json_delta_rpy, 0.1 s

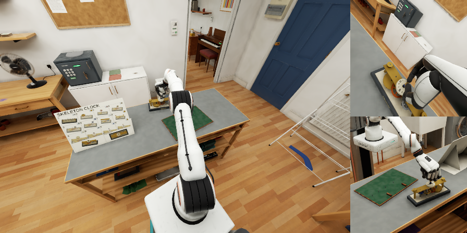R 865 -244 120, 1 -1 -100, 99 15 0, 0, tips 24 51 154, 26 78 157, 10 63 90, -14 61 80, -31 59 73. Camera 10 114 784, 60 -36 -71, -52 -86 0

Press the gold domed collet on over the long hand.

{"arm": {"position": {"x": 0.1, "y": 0.0, "z": 0.4}, "thumb": {"thumb_x": 0.0, "thumb_y": 1.0, "thumb_z": -1.0}, "index": {"index_x": 0.0, "index_y": -1.0, "index_z": -1.0}}}
